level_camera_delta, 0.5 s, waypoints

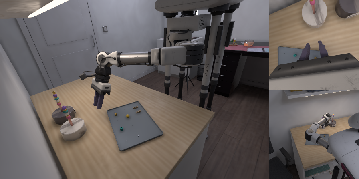R -215 354 522, -31 91 -26, -62 1 78, 30. Base. Camera 458, -5 48 88, 100 9 0

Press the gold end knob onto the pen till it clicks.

R566545532500502500500 B500500500
